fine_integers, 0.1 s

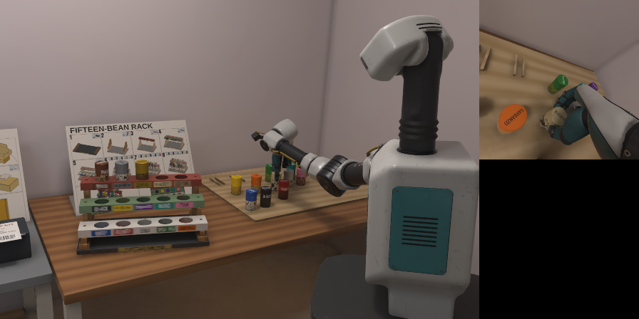R 427 -779 69, 0 0 -100, 23 -97 0, 32, tips 15 21 124, 24 68 125, 7 68 126, -10 40 62, -21 40 56. Base. Camera 101 855 612, 27 -92 -28, -96 -29 4
42659,-77881,6855,31205,3610,27,3218,1505,2116,12433,2376,6844,12535,652,6824,12550,-962,3973,6194,-2079,3975,5557,0,0,0

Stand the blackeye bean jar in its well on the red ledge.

42704,-77944,9820,31193,3608,40,1720,1592,3428,12184,2281,6261,12424,634,6202,12307,-962,3973,5894,-2079,3975,5357,0,4,-4
